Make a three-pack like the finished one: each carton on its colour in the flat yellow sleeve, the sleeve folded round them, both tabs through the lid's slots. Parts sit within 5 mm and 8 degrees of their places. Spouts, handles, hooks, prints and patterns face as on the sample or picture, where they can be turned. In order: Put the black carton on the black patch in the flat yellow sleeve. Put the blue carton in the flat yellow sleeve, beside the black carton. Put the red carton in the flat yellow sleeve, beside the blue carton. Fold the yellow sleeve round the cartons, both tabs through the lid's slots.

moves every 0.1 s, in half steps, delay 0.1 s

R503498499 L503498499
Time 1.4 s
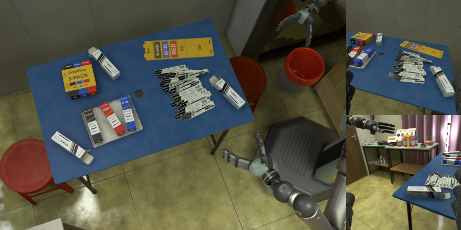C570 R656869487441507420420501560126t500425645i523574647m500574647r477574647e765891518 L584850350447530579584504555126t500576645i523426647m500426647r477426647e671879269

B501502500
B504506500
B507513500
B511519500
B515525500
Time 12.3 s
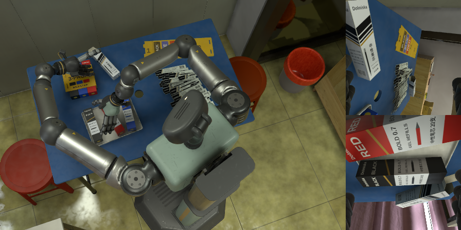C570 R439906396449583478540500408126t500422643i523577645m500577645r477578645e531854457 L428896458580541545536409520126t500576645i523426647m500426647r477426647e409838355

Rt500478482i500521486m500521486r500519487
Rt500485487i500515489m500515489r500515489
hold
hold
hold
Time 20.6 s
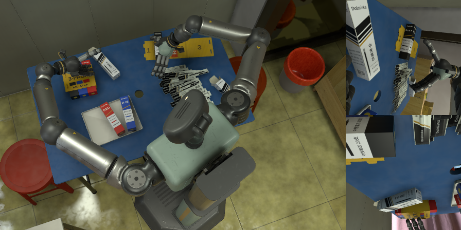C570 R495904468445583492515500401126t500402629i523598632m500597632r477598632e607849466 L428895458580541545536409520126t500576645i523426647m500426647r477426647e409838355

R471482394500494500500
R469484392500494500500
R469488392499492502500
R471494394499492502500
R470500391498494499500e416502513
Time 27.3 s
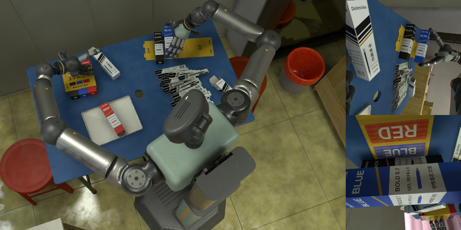C570 R515905497444583496508500400126t500410636i523587638m500587639r477582642e619847461 L428896458580541545536409520126t500576645i523426647m500426647r477426647e409838355

hold
hold
R501512498t500505503m500496502r500500499
R501528498i500496502m500497502
R499542497t500504502r500501499
R497544498t500505503
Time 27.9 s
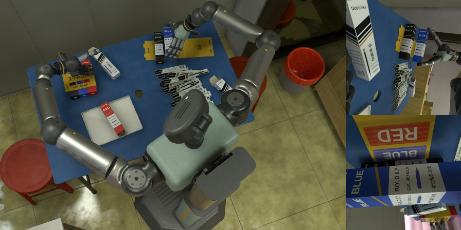C570 R515909497444583496508501400126t500409635i523587639m500587639r477582641e618849461 L428896458580541545536409520126t500576645i523426647m500426647r477426647e409838355

R496542495t500506503m500496502
R495536497t500505503i500496502r500499500
R497528498t500502501i500499501m500499501r500499500
R499516497t500499500i500501500m500501500r500500499
R499506497t500499499i500501499m500501499r500502499
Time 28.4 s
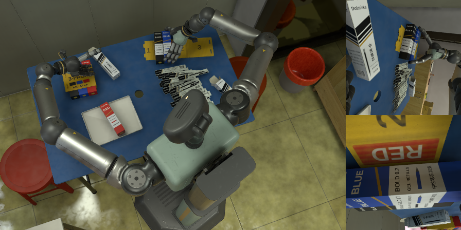C570 R514920497445583496508500400126t500409635i523588638m500588639r477582641e618852461 L428896458580541545536409520126t500576645i523426647m500426647r477426647e409838355

R499500497t500499499
Rt500499499i500501499m500501499r500503499
Rt500496497i500503497m500503497r500504497
Rt500494495i500507495m500507495r500508495
Rt500495496i500506496r500508495
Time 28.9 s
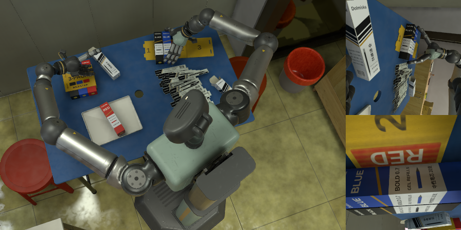C570 R514920497444583496508501400126t500406633i523590636m500590637r477586639e617852461 L428896458580541545536409520126t500576645i523426647m500426647r477426647e409838355

Rt500498498i500503498m500504497
R499488497t500499499i500502499m500502499r500505497
R501470498t500498498i500503498m500503498r500506496
R496456491t500498498r500505497
R486450474500496500500i500502499
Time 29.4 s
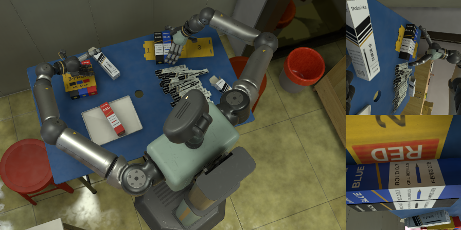C570 R514916497444583496508501400126t500402629i523596633m500597632r477596633e618850461 L428896458580541545536409520126t500576645i523426647m500426647r477426647e409838355

R473454450498492499500
R457464423498486499500
R446474406500484500500
R440476400500484500500e460500517
R441478403500484500500e455498519
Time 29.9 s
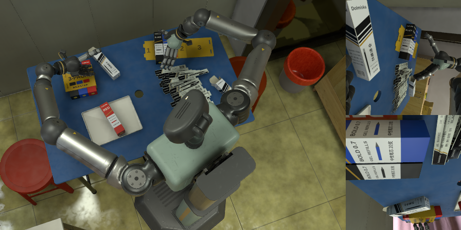C570 R503907479445583490518500402126t500401628i523598632m500597632r477598632e612849464 L428896458580541545536409520126t500576645i523426647m500426647r477426647e409838355

R442480401500484500500
R444480402499484502500
R441482399499484502500
R442486401500486500500
R442488401500486500500
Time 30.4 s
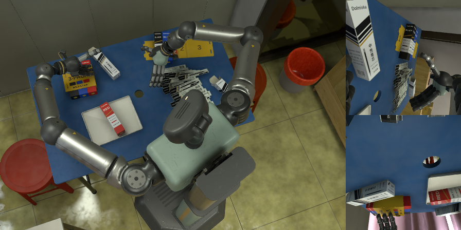C570 R487902452447583482533500405126t500401628i523598632m500597632r477598632e595851469 L428896458580541545536409520126t500576645i523426647m500426647r477426647e409838355

R442490401500484500500
R444494402500484500500e406502506
R442498401500484500500e402500502
R442502401500486500500e399504495
R445508404499486502500e403510488
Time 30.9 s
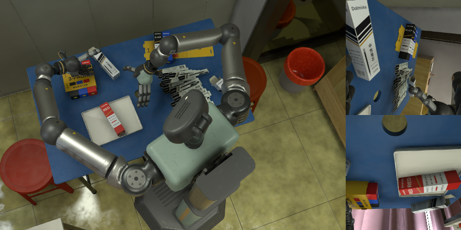C570 R470901425451583475546500411126t500401628i523598632m500597632r477598632e569851471 L428896458580541545536409520126t500576645i523426647m500426647r477426647e409838355

R449512413499488502500
R459512431500490500500
R472508451500492500500
R486504470
R496502488499498502500
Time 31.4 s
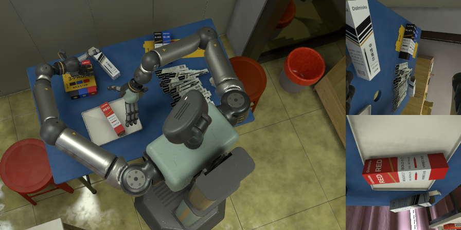C570 R458904406454583470554500416126t500401628i523598632m500598632r477598632e552853467 L428896458580541545536409520126t500576645i523426647m500426647r477426647e409838355

hold
hold
R503498499
hold
hold
R504498500
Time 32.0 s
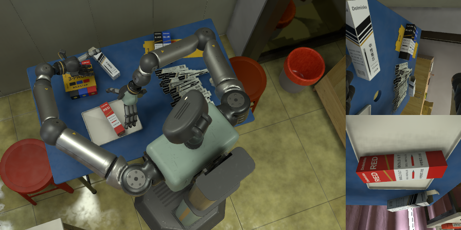C570 R458904405453583469555500416126t500401628i523598632m500598632r477598632e552854467 L428896458580541545536409520126t500576645i523426647m500426647r477426647e409838355

hold
hold
hold
R491510492
R477524483
R467534477
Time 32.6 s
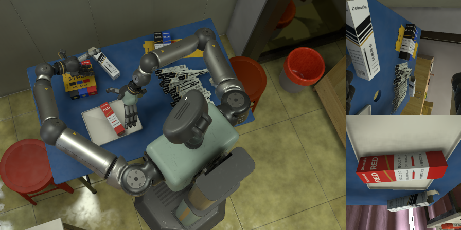C570 R457906404453583469555499416126t500401628i523598632m500598632r477598632e549856466 L428895458580541545536409520126t500576645i523426647m500426647r477426647e409838355

R464540475
R475546479
R490546489t500501501i500498501m500498501r500498501
R498538496t500505504i500494503m500494503r500494503
R501528498t500508507i500491506m500491506r500491506
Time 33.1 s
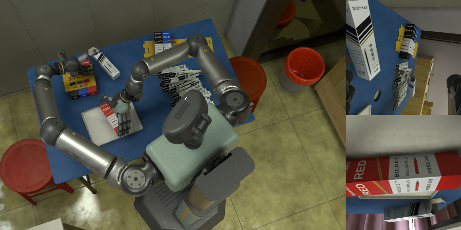C570 R450918400454583469555499416126t500402629i523597632m500596632r477597632e544863462 L428896458580541545536409520126t500576645i523426647m500426647r477426647e409838355

R503514499t500511508i500495503m500495503r500495503
R503504499t500504503i500495503m500495503r500495503
Rt500499499i500495504m500495504r500495504
Rt500501501i500498501m500498501r500498501
Rt500506504i500497501m500498501r500498501
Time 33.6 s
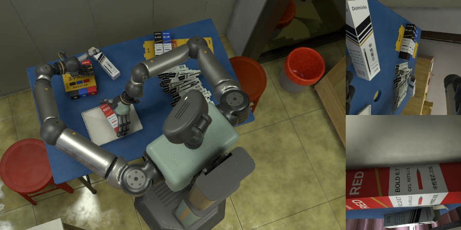C570 R450921400453583469555500416126t500407633i523589638m500588638r477587638e545864462 L428895458580541545536409520126t500576645i523426647m500426647r477426647e409838355

Rt500511507i500497501m500497501r500497501
R502496501
R503480499i500496502m500496502r500497501
R501460498500500500500i500495503r500498501
R501440498m500494503r500498501
R507434504i500494504
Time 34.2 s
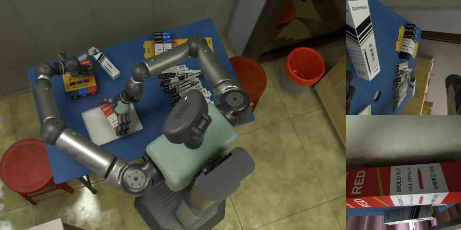C570 R450915400453583470554500416126t500411636i523589637m500589637r477584639e544860462 L428896458580541545536409520126t500576645i523426647m500426647r477426647e409838355

R523446524500504500500r500499501
R541466547500508500500
R560484569500510500500
R571492583500510500500e602492529
R576494586500512500500e606490523
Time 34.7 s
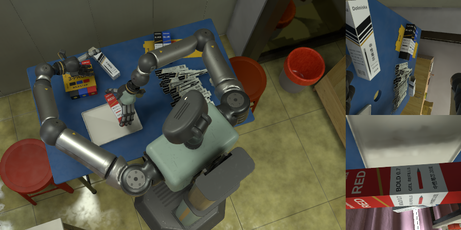C570 R460905412451583473549500413126t500411636i523588638m500588637r477583640e560855469 L428896458580541545536409520126t500576645i523426647m500426647r477426647e409838355

R573490589500514500500i500494503m500494503e611490516
R571488590500512500500
R571486590500512500500
R571486590500514500500
R569488589500514500500
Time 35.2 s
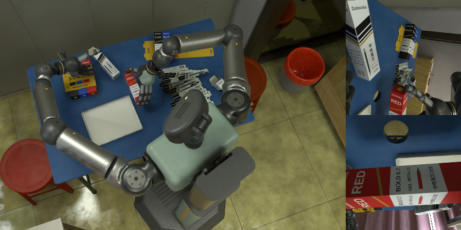C570 R480903437448583479538500408126t500411636i523588638m500588637r477583640e590852470 L428896458580541545536409520126t500576645i523426647m500426647r477426647e409838355

R570490592501514498500
R571492590501514498500
R571492590500514500500
R571494590500514500500
R568498591500514500500
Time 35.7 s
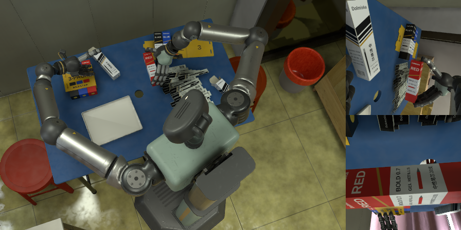C570 R499900462446583486526500403126t500411636i523588638m500588637r477583640e612848464 L428896458580541545536409520126t500576645i523426647m500426647r477426647e409838355

R568500591500514500500
R568504591501514498500m500494504
R569508589501514498500
R563512580500512500500
R555512570500512500500e517490492
